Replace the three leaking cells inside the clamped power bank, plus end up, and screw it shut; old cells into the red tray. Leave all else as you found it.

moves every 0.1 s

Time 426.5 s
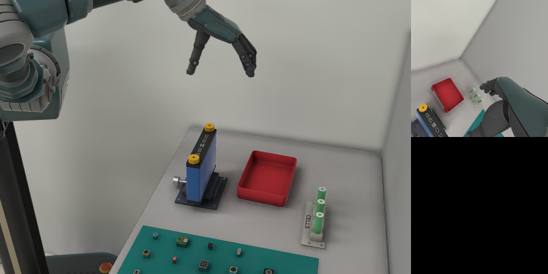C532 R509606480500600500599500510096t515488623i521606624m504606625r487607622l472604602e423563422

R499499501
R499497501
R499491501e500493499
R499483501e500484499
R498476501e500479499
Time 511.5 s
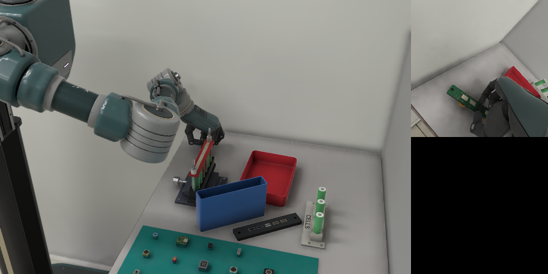C532 R502690533499600501600501502008t518530607i518562608m506545562r490543556l478542551e475625450

Rt500501500i500499500
Rt500499500i500501500
Rt500498500i499502500
R499500500t500497501i500503500
R499499500t499494500i499507500m500499504r500499502l500499502
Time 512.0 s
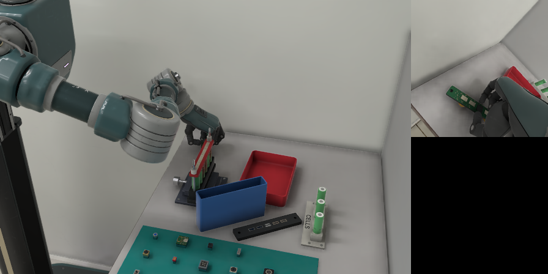C532 R502690533499600501600501502011t518528607i518564608m506545562r490543556l478542551e475625450

R499493500t499491499i499510499m500498507r500498506l500499503
R500486500t499493499m500498507r500499504l501497504
R500475501m500500506r500498506l501499505
R499466501m500501505r500499505e506481497
R499462501r500498503l500500503e506479497
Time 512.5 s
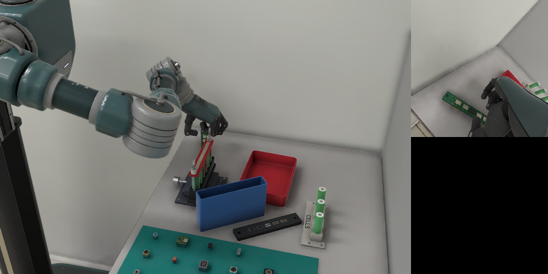C532 R502680533499600501600501502024t516520607i517574607m506543572r490540564l479539557e477621449

R499464500r500500502e505481497
R499473500m500500501l500500502e503486498
R499482501r500500501e502491499
R499491501r500500501
hold
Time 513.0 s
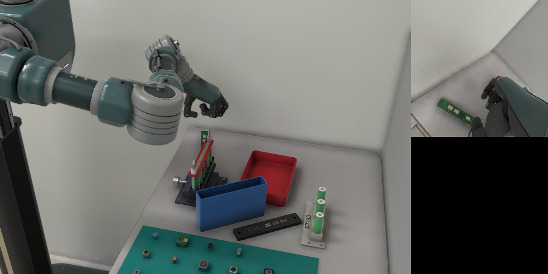C532 R502667533499600501600501502024t516520607i517574607m506543574r490540566l478539560e478614448

R499500501
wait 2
Rt501499504i500503506m500500504
Rt502491513i501513515m499505523
Rt500479517i503524517m499528544
Rt499472512i505525510m500552544
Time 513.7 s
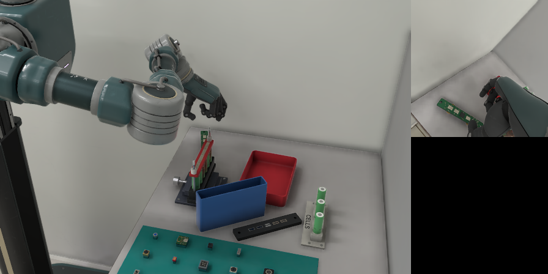C532 R502667533499600501600501502043t518511619i517588623m505548599r490540566l478539560e478614449

Rt499477504i506517502m501555527
Rt498488499i505507499m502538507
Rm501517500
hold
R499499500t499503501i500497501m500497500
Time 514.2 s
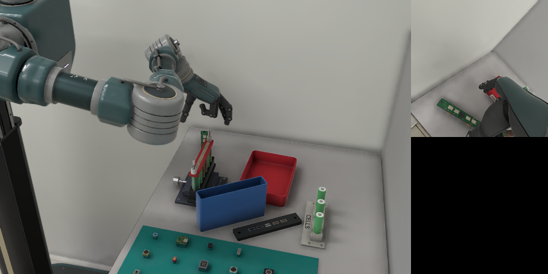C532 R502667533499600501600501502096t515488623i524605624m506606625r490540566l478539560e478614449

R500495496500501500500t500509501i500491501m500490500
R500489491500502500500t500511501i500488501m500488500
R500480484500504499500t500512500i500489500m500488500
R501473478500506499500t500511500i500490500m500488500
R501466472499508499500t500512500i500490500m500488500e498480479
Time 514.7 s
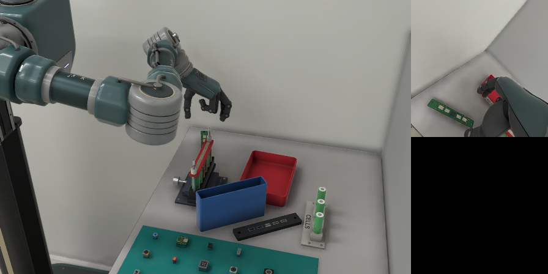C532 R502660526500600501600500496072t515503624i524590626m506590625r490540566l478539560e478610443

R502461468499509499500t500514500i500490500m500488500e497475477
R502459466499509500500t500512500i500490500m500488500
R502463466499509500500t500510500i500489500m500488500
R502480468499508499500t500509500i500488500m500488500
R501503473499507499500t500509500i500493500m500495500
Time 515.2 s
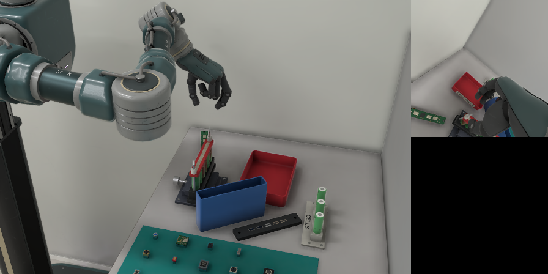C532 R504642508502600500598498480037t515520625i524573626m506571626r490540566l478539560e475600430

R501527484499505500500t500504500i500493500m500495500
R501542495t500504500e496520496
R500542501t500501499i500497499
R499533502t500507499i500496499m500496499r500500498l501500498
R498522501t500501500i500499500m500499500r499500500l501500500
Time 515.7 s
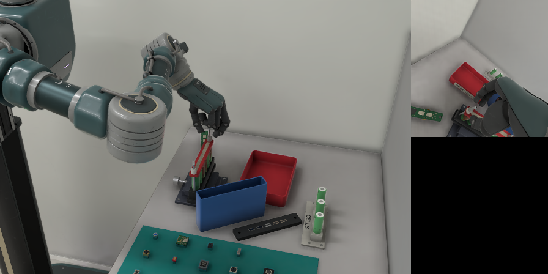C532 R504659504502600499597498475024t515527624i524565625m506565625r490540566l479539559e472610427

R499513501t500504499i500498499m500498499r500500499l500500499
R499506501t500499500i500501500m500502500r500500501l500500501
hold
Rt500498501
hold
Rt500501500i500498500m500498500
Rt500505500i500496500m500495500
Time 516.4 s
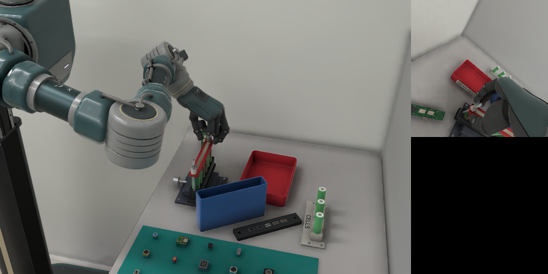C532 R504663504502600499597498476023t515528624i524565625m506566625r490540566l479539560e472612427

Ri500496500
Rt500504500i500496500m500495500
Rt500504500i500496500m500495500
Rt500504500i500496500m500495500
Rt500504500i500495500m500495500
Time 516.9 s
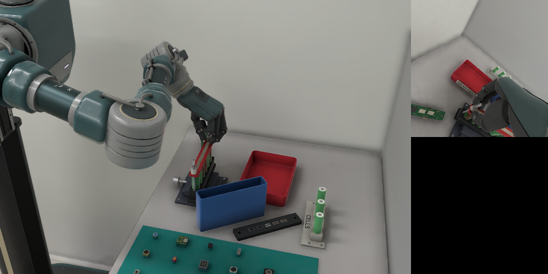C532 R504663504502600499597498476009t515535624i524559625m506557625r490540566l479539560e472612427

Rt500504500i499500500m500495500
Rt500502500i500501500m500495500
Rt500502499i499497499m500500499
Rt500505498i499493498m500499498r500500498l500500499
Rm500500499r500500497l501500497
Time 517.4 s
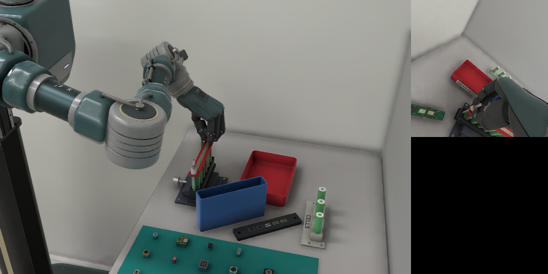C532 R504663504502600499597498476004t515537624i524558626m506553624r490540566l479539559e472612427

Rt501504499i500495499
Rr500500497
R499498501l500500498
R499491502r500501498
R499483502
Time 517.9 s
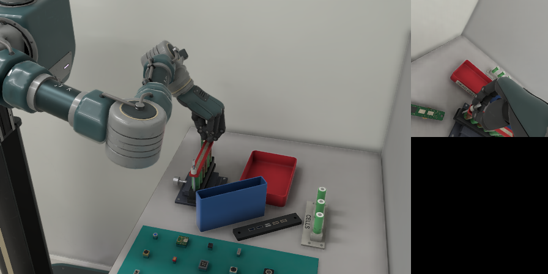C532 R504661504502600500597498475003t515537624i525558626m506552624r490540562l479539556e472611427

R499470501i498495498r500501498l500501499e502483498
R500462503500499500500l500501499e503477499
R505472512500496500500l500501499
R511491523500492500500
R515515531500489500500t502503499i499496499m500501500
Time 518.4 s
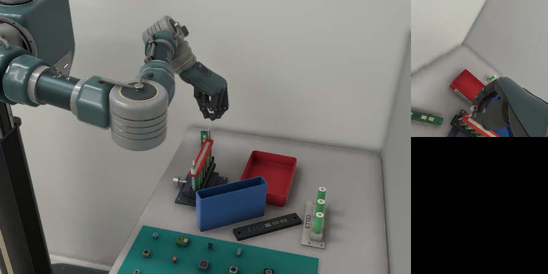C532 R506648508502600500598498481004t515537624i524558626m506552624r490541560l478541554e474604430

R517532534500487500500
R517540534500487500500t502504499
R517541534500487499500t501505498e504519522
R517542535500487499500t501506498i499495498m500499500e504517525
R517541534501487499500t501507498r500501499l501500499e502519524
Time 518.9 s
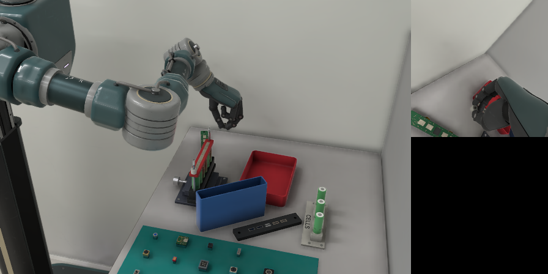C532 R516668526501600499600499505004t515537624i524558626m506553624r490541560l478541554e477613443

R515540530501488499500t502507498i499494498m500498499r500501498l500500498e500521522
R512537524501491499500l500501498e499519520
R506532515500495499500r500501498l500501498e498516514
R501527506i499493498r500501498e497514507
R499519501t502505499i499494498m500500501
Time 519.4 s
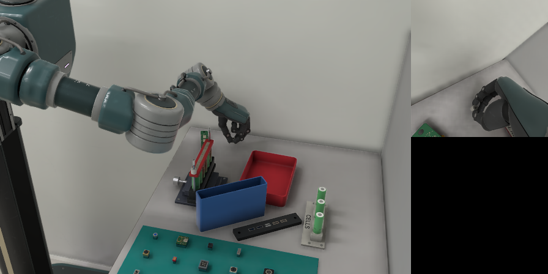C532 R521686536502600500598498519002t514538624i524558626m506551623r490543557l478542552e477622452

R499511500501500500500t502502500i499495498m500502501r499500500
R499505501r500499502l501499502
Ri499496499r500499503
Rt502504499i499497499l501499502
R499500500
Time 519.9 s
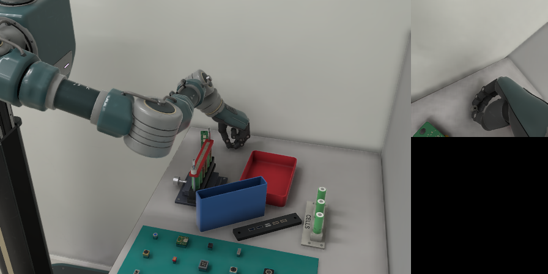C532 R521689537502600501598498519005t515536624i524557626m506553624r490542559l479541553e476624452

hold
hold
Rt501502499i500498499
R499500501t500499500i500499500
Ri500501500m500501500
Rt500498500i500502500m500502500
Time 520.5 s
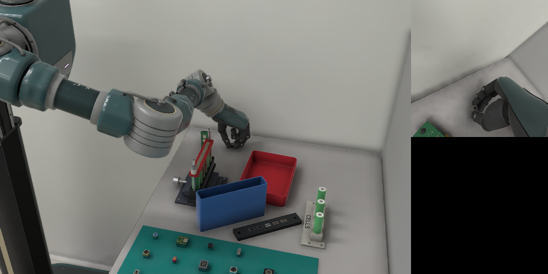C532 R521690537502600501598498519006t515535624i524558626m506553624r490542559l479540554e476624452

R500500500t500498500i500503500m500503500
R500498500t500497500i500503500m500504500
R499492500t500493500i500507500m500510501r500500502l500500502
R499484500i500505500r500500503l500498503
R499472499t500496500m500507501r500500503
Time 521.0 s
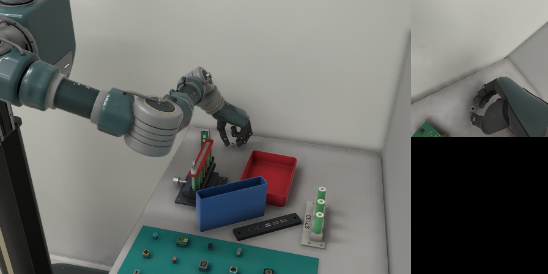C532 R521686536502600501598498519021t515529624i524565626m506563625r490542561l479540555e477622451

R498461497l500499503e505478493
R495455491500501500500r500500502e505473489
R492453483500503500500
R488457474499505500500r500500502l500500502
R486463466499507500500r500499501
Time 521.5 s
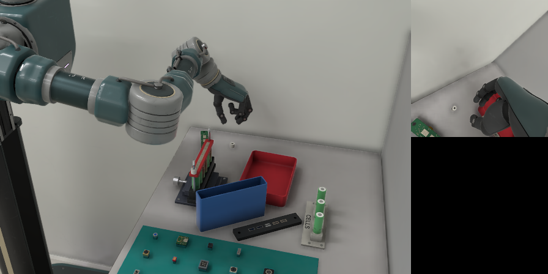C532 R518664529502600500599498514024t515528624i524566626m506566625r490542564l478539559e478610443

R484469460500508500500r500499501e492482466
R483473457500508501500r500499501
R482476456499508501500
R482478456499508500500
R482480455500509500500e480489462
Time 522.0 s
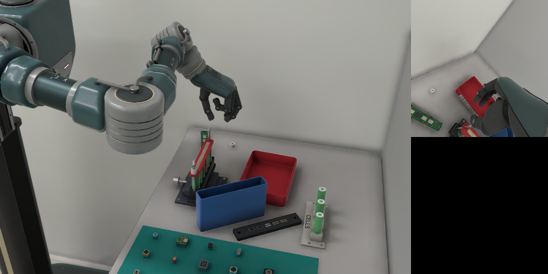C532 R510649506502600500600498500024t515527624i524566626m506566625r490540566l478539560e471603424

R482480455500509501500e478488464
R481479455499509501500e476486464
R481479456499509500500e474487465
R482479456499508500500
R483483457500508501500
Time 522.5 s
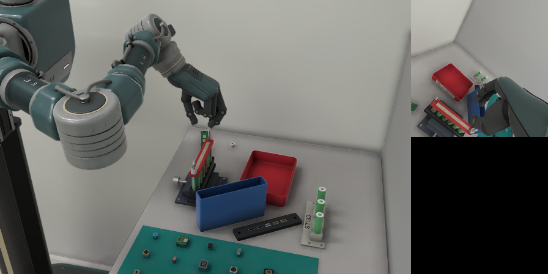C532 R500638482503600500599497484024t515527624i524566626m506566625r490540566l478539560e458596404

R486505465500507501500
R490528475499505500500
R495543488499503500500e486521489
R498547497e493521496
R499541501e496522500
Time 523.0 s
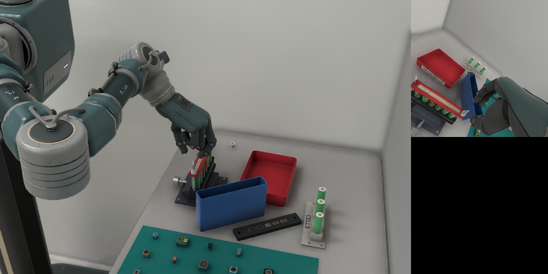C532 R496652470502600500597498476024t515528624i524566626m506566625r490540566l478539560e448603396

R499532502e497518500
R499521501
R499513501
R499505501
hold
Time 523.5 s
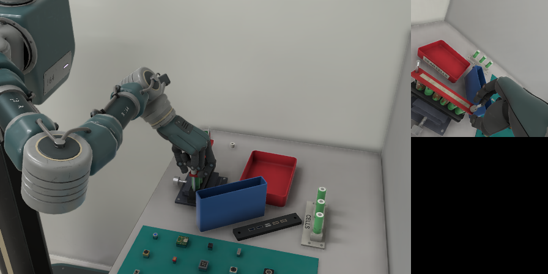C532 R495663470502600500597498476024t515528624i524566626m506566625r490540566l478539560e447609396

hold
Rt500505500i500494500m500495500
hold
Rt500505500i500494500m500495500
Rt500504500i500494500m500495500
Rt500504500i500494500m500495500
